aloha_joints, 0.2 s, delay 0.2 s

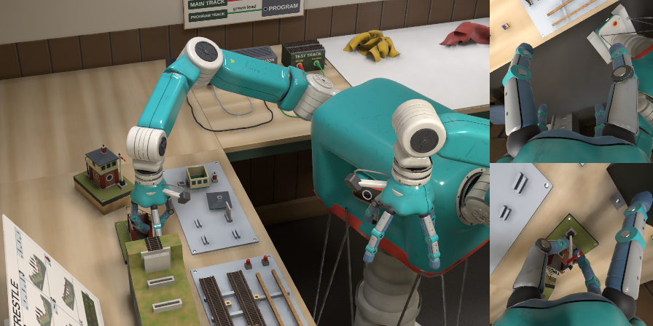R joints 117 52 -109 76 122 -77 59, 566 -230 879, 0 0 -100, 94 -35 0, 13, tips 0 -13 123, 93 0 112, 0 14 123, -96 0 108. L joints 156 75 -120 86 -45 105 -56, 412 325 1132, 0 0 -100, 0 -100 0, 126, tips 0 73 123, 73 0 123, 0 -73 123, -73 0 123. Torso joints 278. Base. Camera 1197 927 1919, -51 -66 -56, -80 60 1
[2.730, 1.302, -2.100, 1.504, -0.794, 1.834, -0.979, 1.00, 0.000, 0.073, 0.123, 0.073, 0.000, 0.123, 0.000, -0.073, 0.123, -0.073, 0.000, 0.123, 2.046, 0.905, -1.907, 1.335, 2.121, -1.336, 1.027, 0.11, 0.000, -0.013, 0.123, 0.093, 0.000, 0.112, 0.000, 0.014, 0.123, -0.096, 0.000, 0.108, 0.278, 0.000, 0.000, 0.000]

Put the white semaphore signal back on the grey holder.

[2.729, 1.302, -2.100, 1.504, -0.794, 1.834, -0.979, 1.00, 0.000, 0.073, 0.123, 0.073, 0.000, 0.123, 0.000, -0.073, 0.123, -0.073, 0.000, 0.123, 2.045, 0.905, -1.907, 1.336, 2.119, -1.334, 1.028, 0.00, 0.000, -0.005, 0.123, 0.097, 0.000, 0.108, 0.000, 0.006, 0.123, -0.096, 0.000, 0.108, 0.278, 0.000, 0.000, 0.000]
